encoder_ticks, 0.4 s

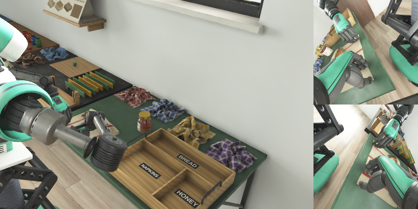R joints 65 60 -87 126 78 -45 -29, 329 -70 15, 1 0 -100, 4 100 0, 31, tips 15 24 124, 21 69 125, 4 70 125, -13 70 122, -28 72 109. L joints 38 71 -57 125 89 -52 -49, 332 153 15, 0 0 -100, -4 100 0, 31, tips 15 -23 124, 21 -70 125, 4 -70 125, -12 -71 122, -27 -73 109. Torso joints 237. Base. Camera -212 -1034 888, 62 58 -52, 70 -71 5
2788,2736,1060,3479,2941,1535,1723,31,15,24,124,21,69,125,4,70,125,-13,70,122,-28,72,109,2480,2861,1398,3473,3062,1458,1494,31,15,-23,124,21,-70,125,4,-70,125,-12,-71,122,-27,-73,109,237,0,0,2048

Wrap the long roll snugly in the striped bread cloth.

2787,2728,1059,3475,2932,1533,1731,16,15,31,124,21,60,126,4,61,125,-13,61,122,-28,63,109,2481,2852,1395,3470,3053,1455,1501,17,15,-31,124,21,-62,125,4,-61,125,-12,-60,122,-27,-64,109,237,0,0,2048
